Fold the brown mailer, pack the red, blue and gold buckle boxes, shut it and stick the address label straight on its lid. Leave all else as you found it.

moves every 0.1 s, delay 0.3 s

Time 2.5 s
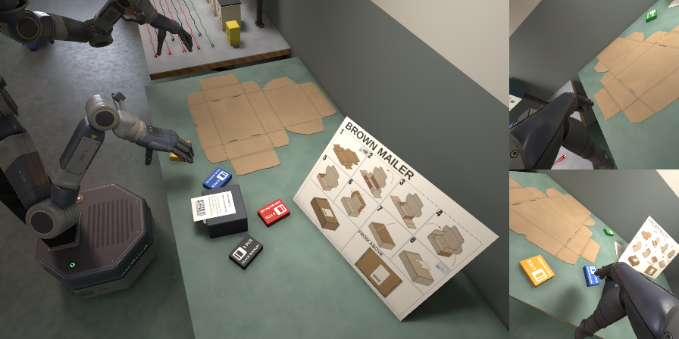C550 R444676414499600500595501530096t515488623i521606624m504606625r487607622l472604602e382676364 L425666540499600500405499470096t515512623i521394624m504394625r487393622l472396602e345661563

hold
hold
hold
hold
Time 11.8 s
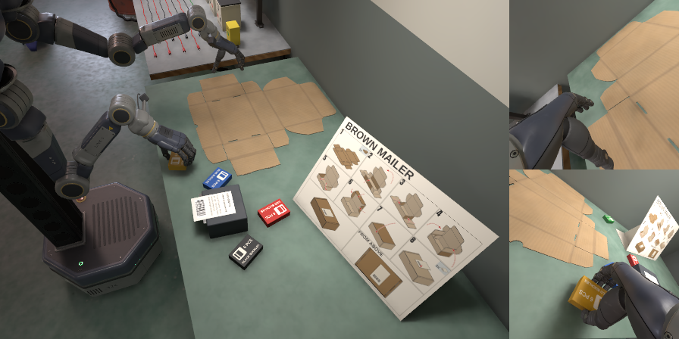C550 R440696423500600500600500504050t515515624i521579626m504580625r487580621l473577609e360698404 L474691544492600497406491467096t515512623i521394624m504394625r487393622l472396602e379659526

R504510463499493499500
R502515478499496500500
R500517493t500510499i500494499m500498499r500499500
R499511500t500503500i500498500m500499500
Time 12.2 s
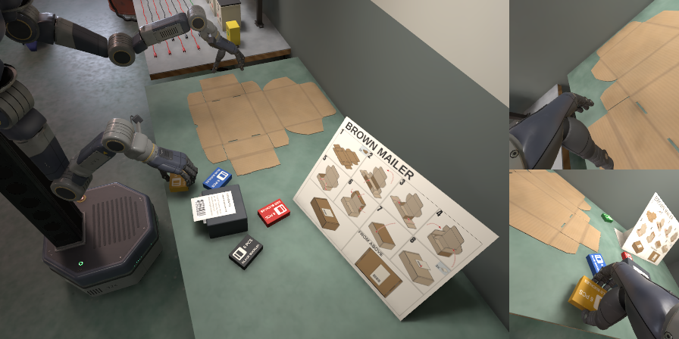C550 R443698403501600500599499517050t515515624i521579626m504580625r487580621l473576609e361698402 L474691544492600497406491467096t515512623i521394624m504394625r487393622l472396602e379659526

Rt500499500i500501500m500501500r500501500l500501500
Rt500498500i500502500m500502500r500502500l500503500
Rt500497500i500503500m500504500r500504500l500504500
Rt500496500i500504500m500505500r500505500l500505500
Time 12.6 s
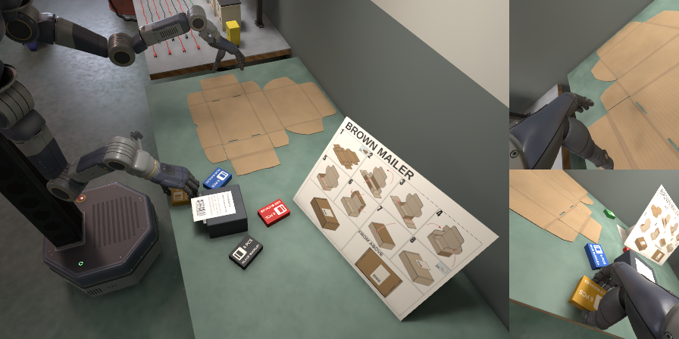C550 R444704399500600500598500519051t515514625i521580626m504580625r487580622l473577609e358698403 L474691544492600497406491467096t515512623i521394624m504394625r487393622l472396602e379659526

Rt500492500i500508500m500507500r500508500l500510500
hold
hold
Rl500503499
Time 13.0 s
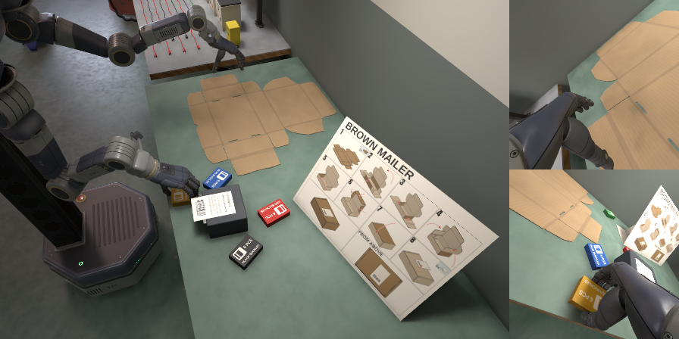C550 R444704399500600500598500519060t515510625i521584626m504585625r487585622l473582609e358698403 L474691544492600497406491467096t515512623i521394624m504394625r487393622l472396602e379659526

hold
hold
R501478502 Lt500496501i500505501m500505500r500505500l500503502
R506460506t500498500i500502500m500502500r500502500l500503499
R519466516500498501500 Li500506501m500505500r500505500l500503502
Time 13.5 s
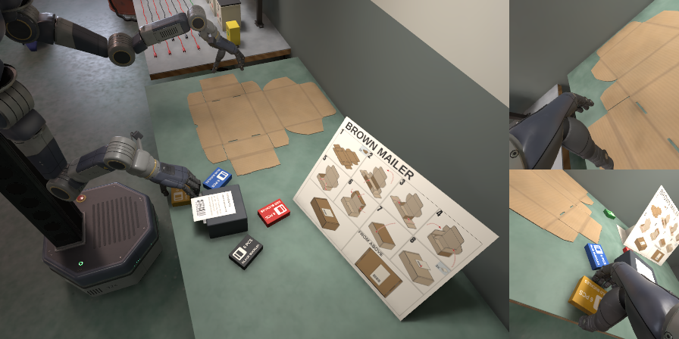C550 R444704399500600500598500519070t515504625i521590626m504589625r487590622l472590609e358698403 L474691544492600497406491467096t515512623i521394624m504394625r487393622l472396602e379659526

R530482527500496503500t500497500i500503500m500504500r500504500l500504498 Lt500495501m500501500r500504500l500503502
R536491532500495503500 Lt500484502i500507501m500503500
R538494533499496502500t500496500i500504500m500504500r500504500l500504498e536484499 Lt500494501i500502500m500502500
R538495533499496502500m500503500 Lt500487501i500507501m500505500
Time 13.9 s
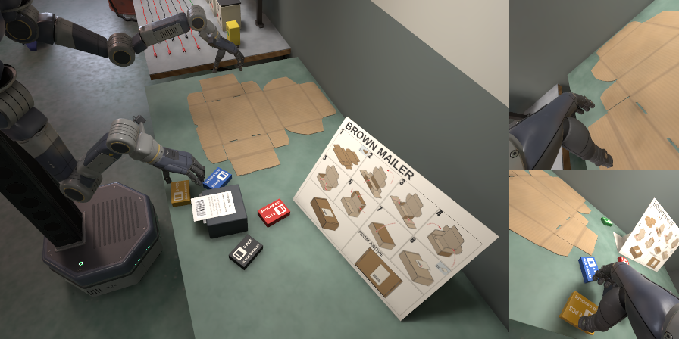C550 R452691406498600499597502522075t515502625i521592626m504591625r487592622l472593608e375694400 L474691544492600497406491467092t515507624i521401626m504399625r488399622l472399604e379659526

R537495533500496502500t500496500i500504500m500504500r500504500l499506497 Lt500507499i500497499m500501500
R538496533500496501500
R539498531500496501500t500497500i500503500m500503500r500503500l499505498 L498500500i500495499
R541503528500497501500i500501500l499505498 L498506500
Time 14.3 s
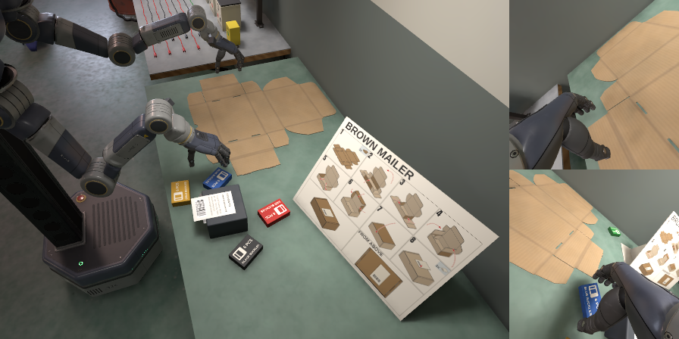C550 R469688421494600498596507528083t515498625i521596626m504596625r487596622l473594607e391686401 L474691544492600497406491467076t515496626i521407626m504403625r488401622l472401605e379659526

R542508524t500499500 L499511501500501500500
R544512519 L499513501
R544514516 L499512500501500500500
R542514515 L499507500
